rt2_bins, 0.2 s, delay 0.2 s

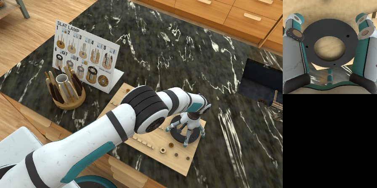R 708 -168 29, 0 -1 -100, 83 55 -1, 158, tips 0 -100 141, 95 -31 141, 58 81 140, -58 80 141, -95 -31 141. Base. Camera 205 -214 954, 45 32 -83, 66 -75 7

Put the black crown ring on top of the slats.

0 128 128 128 128 128 128 0 128 131 131 124 130 130 127 126 130 130 125 130 132 130 130 128 128 128
